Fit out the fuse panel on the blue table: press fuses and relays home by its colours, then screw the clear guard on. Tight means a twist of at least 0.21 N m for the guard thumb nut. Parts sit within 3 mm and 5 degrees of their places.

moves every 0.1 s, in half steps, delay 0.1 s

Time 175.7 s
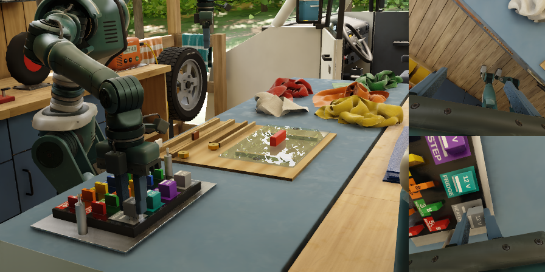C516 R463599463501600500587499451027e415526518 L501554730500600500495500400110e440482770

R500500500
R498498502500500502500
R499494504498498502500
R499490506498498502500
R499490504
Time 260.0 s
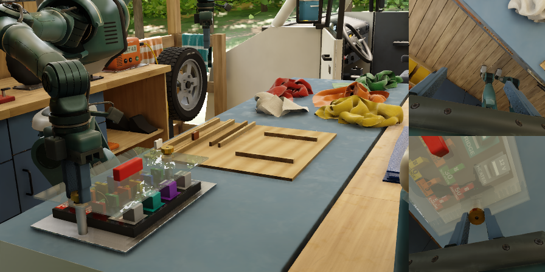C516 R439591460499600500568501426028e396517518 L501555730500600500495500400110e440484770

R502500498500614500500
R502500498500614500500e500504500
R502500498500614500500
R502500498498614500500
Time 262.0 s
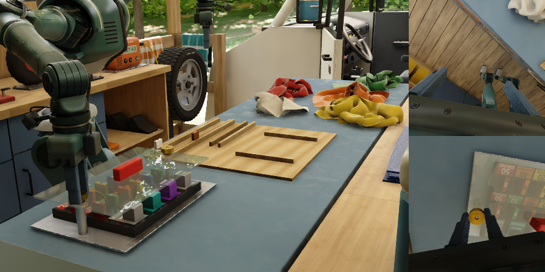C516 R439592460499600500523500597028e397515518 L502555730500600500495500400110e440484770

R500500498500546500500
hold
hold
R500500498500500500510
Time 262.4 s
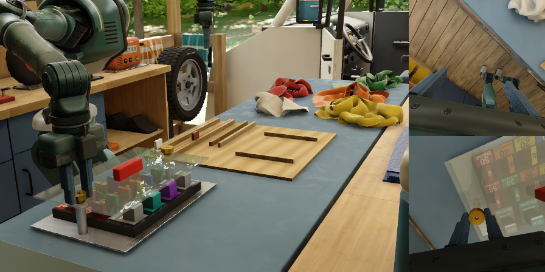C516 R439592460499600500559501580028e397515518 L502555730500600500495500400110e440484770

R500500498500500500508
hold
hold
R500500502500492500500
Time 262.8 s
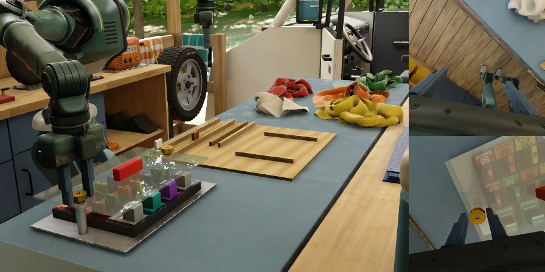C516 R439592460499600500560501580036e397515518 L502555730500600500495500400110e440484770

R500500500500454500500
R500500500500414500500
R500500500500394500500
R500500500500388500500
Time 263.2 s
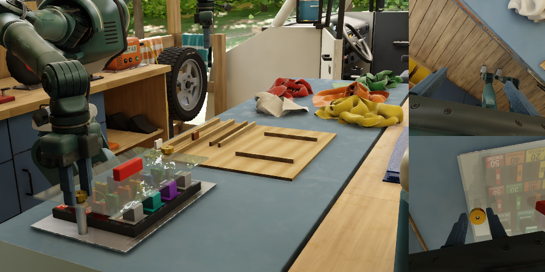C516 R439592460499600500532500595036e397515518 L501555730500600500495500400110e440484770

R500500500500388500500
R500500500500388500500e494508501
R500500500500388500500
R500500500500388500500
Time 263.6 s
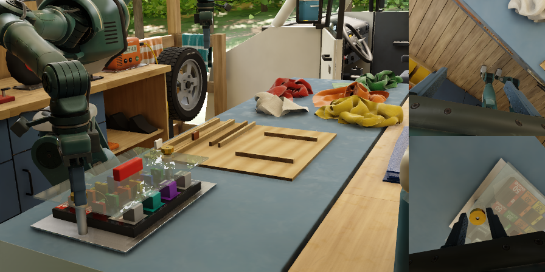C516 R439592460499600500454500589036e397516518 L502555730500600500495500400110e440484770

R500502500500388500500
R500500500500388500500
R500500500500388500500
R500500500500388500500
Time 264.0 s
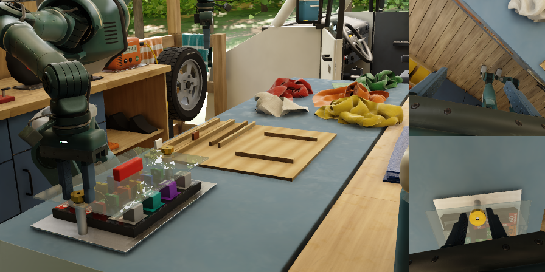C516 R439592460499600500404499529036e397516518 L502555730500600500495500400110e440484770

R500500500500388500500
R500500500500388500500
R500500500500388500500
R500500500500388500500
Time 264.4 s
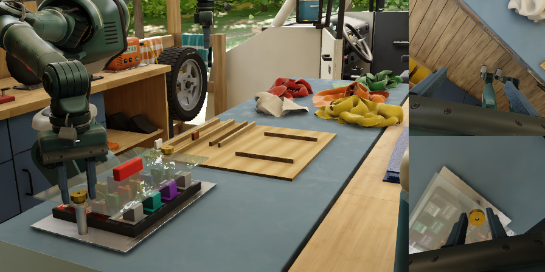C516 R439592460499600500413499451036e397516518 L502555730500600500495500400110e440484770

R500500500500388500500e494506501
R500500500500388500500
R500500500502388500500
R498500500500390500500
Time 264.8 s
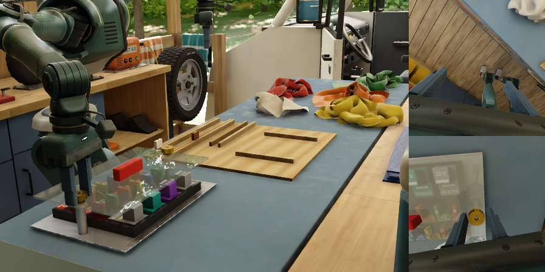C516 R439592460499600499475499403036e396517518 L501555730500600500495500400110e440484770

R500500500500390500500
R500500500500388500500
R500500500500388500500
R500500500500388500500
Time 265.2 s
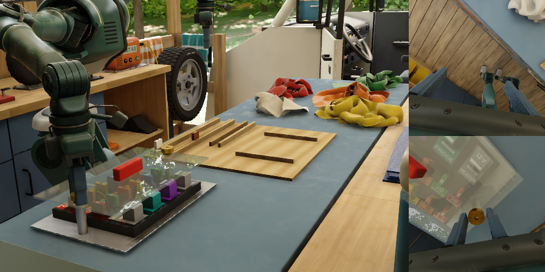C516 R439592460499600500553500415036e396517518 L501555730500600500495500400110e440484770

R500500500500388500500
R500500500500396500500
R500500500500432500500
hold
